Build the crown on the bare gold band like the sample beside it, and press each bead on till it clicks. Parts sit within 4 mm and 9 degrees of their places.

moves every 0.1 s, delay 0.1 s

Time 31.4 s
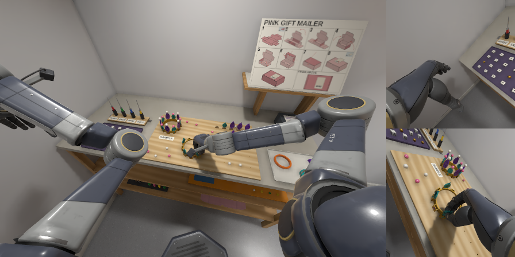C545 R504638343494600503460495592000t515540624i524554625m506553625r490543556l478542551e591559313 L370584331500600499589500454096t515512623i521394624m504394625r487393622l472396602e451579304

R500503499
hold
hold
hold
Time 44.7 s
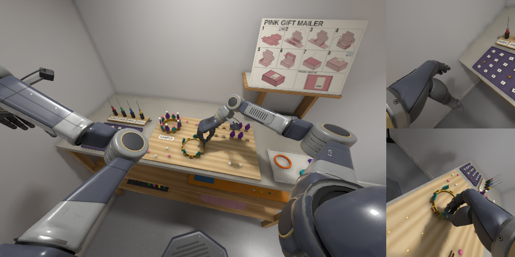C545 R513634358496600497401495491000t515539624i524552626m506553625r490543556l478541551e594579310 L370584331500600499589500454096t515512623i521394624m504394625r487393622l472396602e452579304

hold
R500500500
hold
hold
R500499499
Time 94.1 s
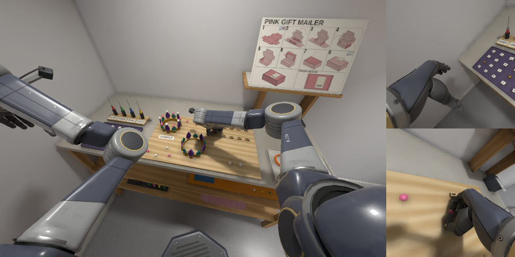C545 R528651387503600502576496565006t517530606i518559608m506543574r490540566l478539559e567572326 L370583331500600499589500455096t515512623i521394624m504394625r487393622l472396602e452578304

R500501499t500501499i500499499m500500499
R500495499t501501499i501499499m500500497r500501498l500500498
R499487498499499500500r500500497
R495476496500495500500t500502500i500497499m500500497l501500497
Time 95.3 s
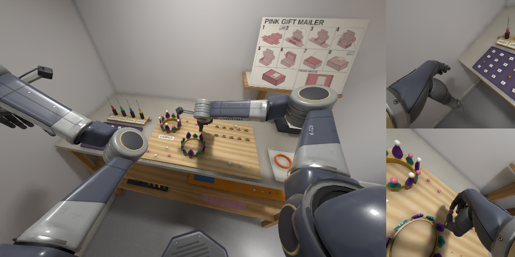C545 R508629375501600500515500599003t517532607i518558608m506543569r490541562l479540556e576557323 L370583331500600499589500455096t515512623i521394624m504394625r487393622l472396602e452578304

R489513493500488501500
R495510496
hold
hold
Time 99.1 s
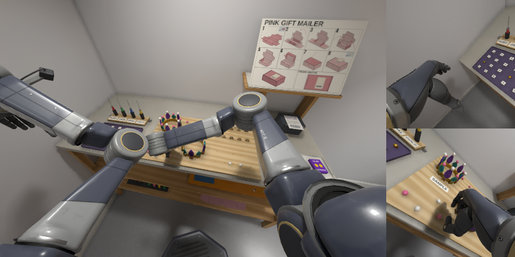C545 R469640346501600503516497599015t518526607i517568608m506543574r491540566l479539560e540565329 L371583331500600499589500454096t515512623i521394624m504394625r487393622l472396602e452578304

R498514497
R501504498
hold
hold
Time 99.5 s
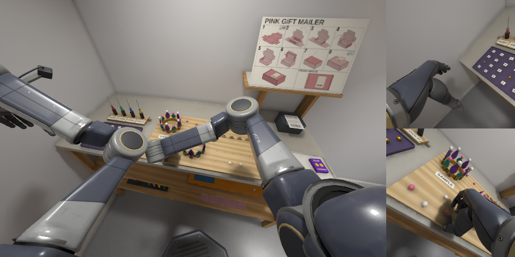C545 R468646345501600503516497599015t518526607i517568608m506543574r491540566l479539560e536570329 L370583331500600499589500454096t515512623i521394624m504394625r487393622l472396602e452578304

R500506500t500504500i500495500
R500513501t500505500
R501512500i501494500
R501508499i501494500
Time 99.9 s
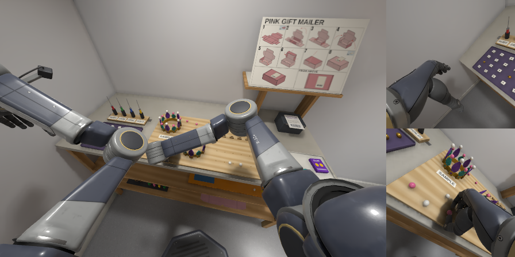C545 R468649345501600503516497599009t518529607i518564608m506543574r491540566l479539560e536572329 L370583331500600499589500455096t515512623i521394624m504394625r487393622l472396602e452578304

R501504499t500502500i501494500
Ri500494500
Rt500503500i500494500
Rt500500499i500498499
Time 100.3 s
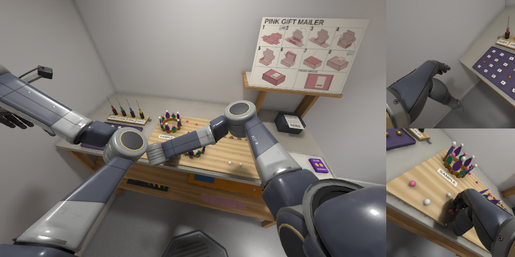C545 R468650345501600503516497599005t517531607i518558608m506543574r491540566l479539560e536573329 L370583331500600500589500455096t515512623i521394624m504394625r487393622l472396602e452578305

R501502499t500501498m500500498r500500498l500500498
Rt500502498i500497498m500500497r500500497
Rt500503499m500500497l501500497
R501500498m500500497r499500497
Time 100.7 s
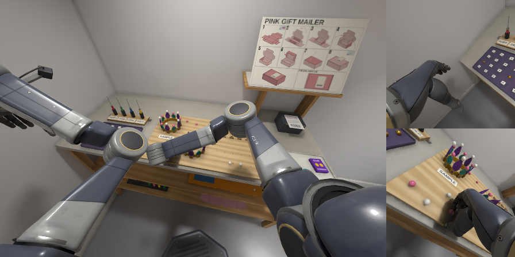C545 R468651345501600503516497599004t517532606i518558607m506543572r491540564l478539558e536573328 L370583331500600499589500454096t515512623i521394624m504394625r487393622l472396602e452578304

R501494498
R501487499t500501500m500500498r500501498l500501498
R505476500e507484502
R511469500e513478503
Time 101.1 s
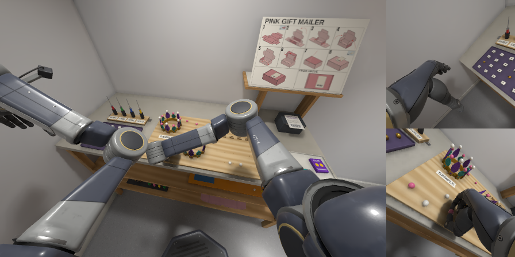C545 R468647345501600503516497599003t517533606i518558608m506543569r490541562l479540556e536572328 L370583331500600499589500454096t515512623i521394624m504394625r487393622l472396602e452578304

R523463502499500500500e526476502
R534463503498500500500e540477501
R538473503498500501500e541483498
R534487502e535489496
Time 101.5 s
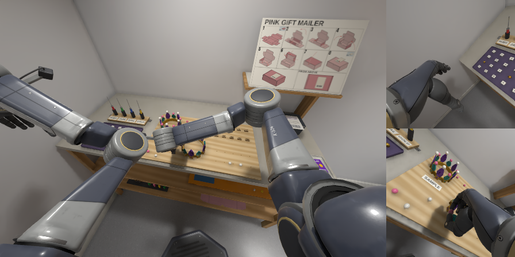C545 R479633346500600502516498599003t517532607i518558608m506543569r490541561l479540555e548562329 L370583331500600499589500454096t515512623i521394624m504394625r487393622l472396602e452579304

R523502501499500500500e521499497
R512511501
R505509500
hold
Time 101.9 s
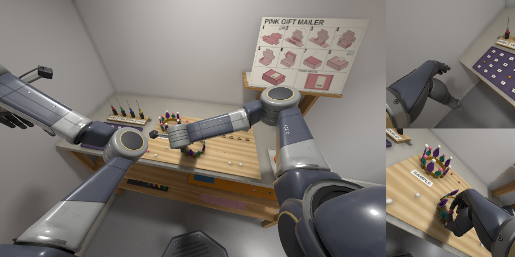C545 R488633347500600500516500599003t517532607i518558608m506543569r490541561l479540555e558560328 L370583331500600499589500455096t515512623i521394624m504394625r487393622l472396602e452578304

R500500499
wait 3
R500500499
R500503499
R500505499
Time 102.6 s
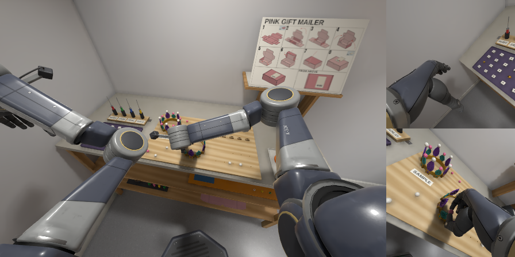C545 R488634347500600500516500599003t517532607i518558608m506543569r490541561l479540555e559561328 L370583331500600499589500454096t515512623i521394624m504394625r487393622l472396602e452578304

R500505499
R500504499
R500504499
R500504499
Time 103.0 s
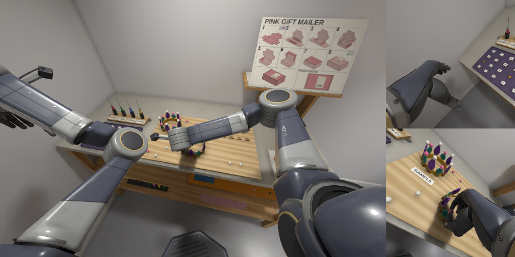C545 R488636347500600500516500599003t517532607i518558608m506543569r490541561l479540555e558562328 L370583331500600499589500454096t515512623i521394624m504394625r487393622l472396602e452578304

R500504499
R501503499
hold
hold
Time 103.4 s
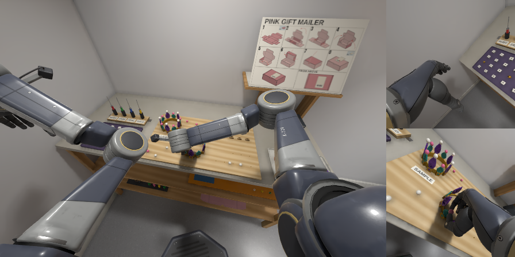C545 R488638347500600500516500599003t517533607i518558608m506543569r490541561l479540555e558563328 L370583331500600499589500454096t515512623i521394624m504394625r487393622l472396602e452578304

hold
R500499499i500499500
Rt500499500i500501500
R500499499t500498500i500502500
Rt500496500i500503499
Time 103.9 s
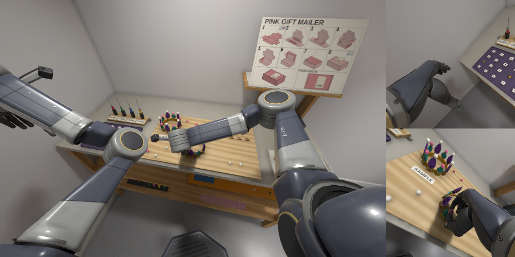C545 R488638347500600500516500599004t517532607i518559608m506543569r490541561l479540555e558563328 L370583331500600499589500454096t515512623i521394624m504394625r487393622l472396602e452578304

R500497499t500496500i500504500
R500490499t500494501i499507500m500500502r500500502l500500501
R501484501t500497500i499506500m500500504l500500502
R504483509m500500504e506487498
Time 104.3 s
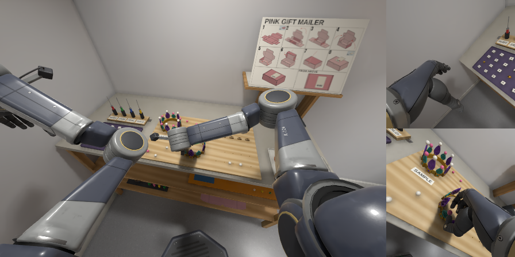C545 R487635347500600500516500599013t517526607i518565608m506543570r491541562l479540556e558563328 L370583331500600499589500454096t515512623i521394624m504394625r487393622l472396602e452578304

R507485520500498500500m500500503r499500502l500500502
R511490536500497500500
R515495549501496500500m500500501r500500502e517498496
R517500556501495500500l500500501e513502497
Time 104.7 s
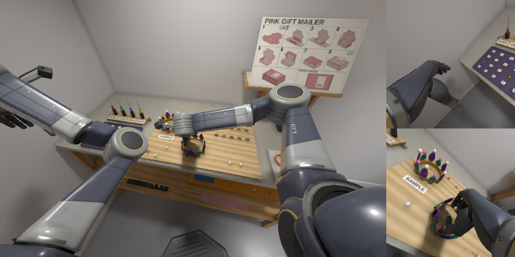C545 R491630359500600500513500599015t517526607i517568608m506543573r490541564l478540558e563558327 L370582331500600499589500454096t515512623i521394624m504394625r487393622l472396602e452578304

R518504559501494500500r500499501e509505498
R518509559502494500500r500499501l500499501e506511499
R517513558502495500500e500517501
R516521553502496500500l501499501e494521503
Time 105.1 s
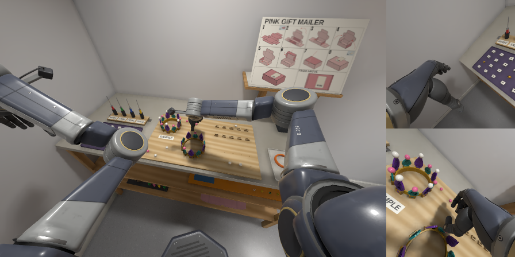C545 R499632385500600501505499600015t517526607i517568608m506543574r490540566l478540559e568560326 L370583331500600499589500454096t515512623i521394624m504394625r487393622l472396602e452578304

R514527546502496500500e489522503
R509528530501497500500
R504524514501498500500
R501515504
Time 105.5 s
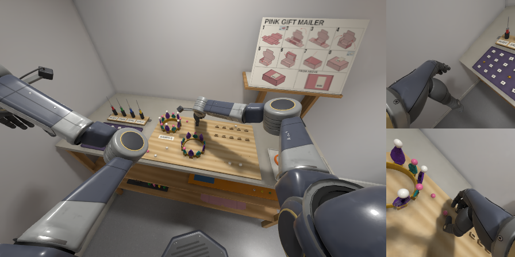C545 R504644402500600502500498600015t517526607i517568608m506543574r490540566l479539560e564569327 L370583330500600499589500454096t515512623i521394624m504394625r487393622l472396602e452578304

hold
hold
hold
hold
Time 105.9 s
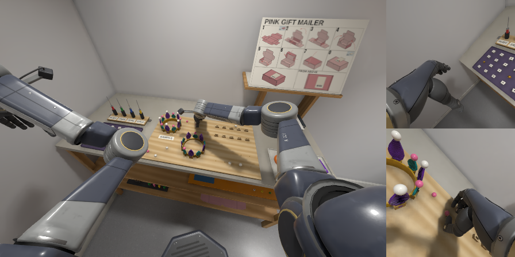C545 R504646403500600503499497600015t517526607i517568608m506543574r490540566l479539560e563572327 L370583330500600499589500454096t515512623i521394624m504394625r487393622l472396602e452578304

hold
R499506499t500505500i501495500
R499512499
R500512498i500495500
R500508499501500501500t500502500i500495500
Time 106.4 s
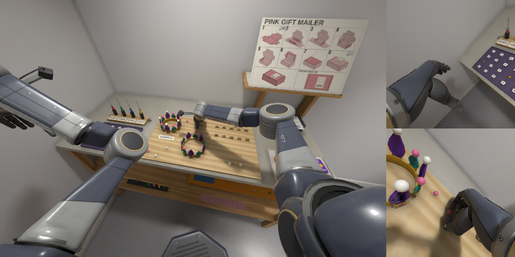C545 R504650403500600503499497600009t518530607i518563608m506543574r490540566l479539560e563574327 L370583331500600499589500454096t515512623i521394624m504394625r487393622l472396602e452578304

Ri500495500
R501502499t500502500i500495500
Rt500503500i501495500
Rt500504500i501495500
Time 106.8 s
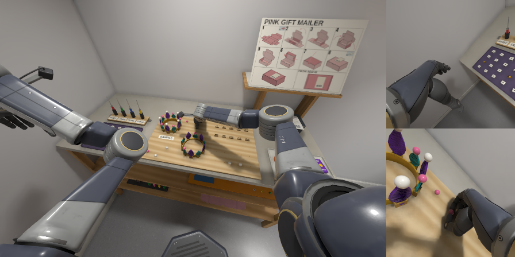C545 R504651403499600504499496600005t517531606i518559608m506543574r490540566l479539560e563575327 L370583331500600500589500455096t515512623i521394624m504394625r487393622l472396602e452578304

Rt500501499i500498499l500500499
Rt500501499m500500498r500500498l500500498
Rm500500497r500500497l500500497
R501500498m500500497
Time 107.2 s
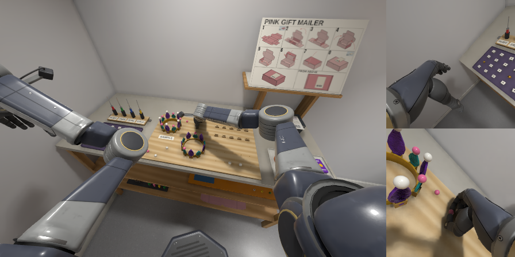C545 R504651403499600504499496600004t517532606i518558608m507543573r490540565l479539558e563575327 L370583331500600499589500454096t515512623i521394624m504394625r487393622l472396602e452579304

R501494498m500500497r500500497l500501498
R500487497500499500500
R496477491500492500500e509485499
R492471482499484500500e516480497
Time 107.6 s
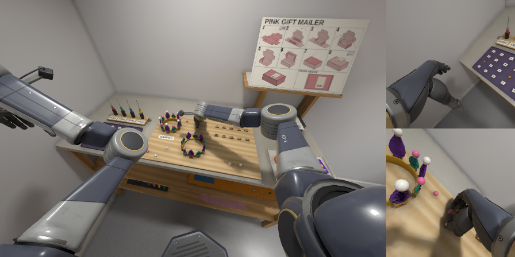C545 R504648402499600504497496600004t517532606i518558608m507543570r490540562l478540556e564574326 L370583330500600499589500454096t515512623i521394624m504394625r487393622l472396602e452578304

R487469472499474499500e522482494
R483472465499466499500m500500499r500501499l500500499e523488493
R482476462499463500500e522494492
R481481461499462500500e518500493
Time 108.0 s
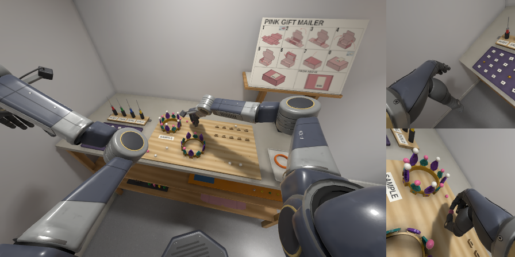C545 R498635390500600502457498590004t517532606i518558608m507543569r490540561l478540555e573566324 L370583331500600499589500454096t515512623i521394624m504394625r487393622l472396602e452578304

R481484462499462500500e511506495 Le500501500
R481488462499463500500
R481494463499464499500
R483501467499468499500
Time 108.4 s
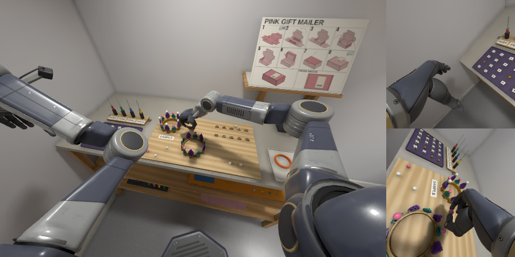C545 R489629374499600501415499553004t517532606i518558608m507543568r490541561l478540555e579567321 L370583331500600499589500454096t515512623i521394624m504394625r487393622l472396602e452578304

R488510476499477500500
R493515485499486500500e494515501
R497510492500493500500e496507501
R499503497500498500500
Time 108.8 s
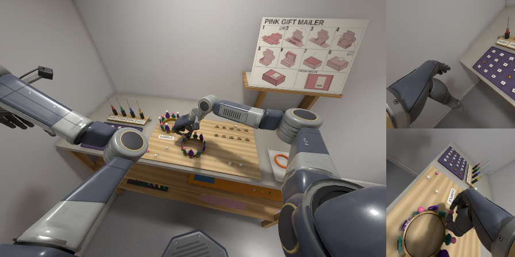C545 R485633365500600500403500525004t517532606i518558608m507543568r490541561l478540555e578575322 L370583331500600499589500455096t515512623i521394624m504394625r487393622l472396602e452578304

hold
hold
R500500499
R500502498
R500504498
